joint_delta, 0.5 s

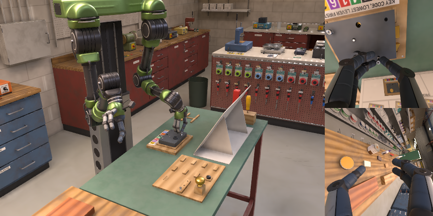R joints 15 -1 142 0 -108 41, 500 -395 1260, 69 -62 -38, 0 -52 85, 60, tips 0 -39 145, 12 38 146, -12 38 146. L joints -12 -33 123 -39 -98 -81, 246 255 943, 0 0 -100, 0 100 0, 8, tips 0 10 146, 12 -17 147, -12 -13 147. Torso joints 796. Base. Camera 1337 -963 1760, -66 65 -38, 71 71 -3

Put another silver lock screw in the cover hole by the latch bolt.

R500500500500500500501t500499500i500500500m500501501 L500502487501509507498t500500500i500500500m500501499
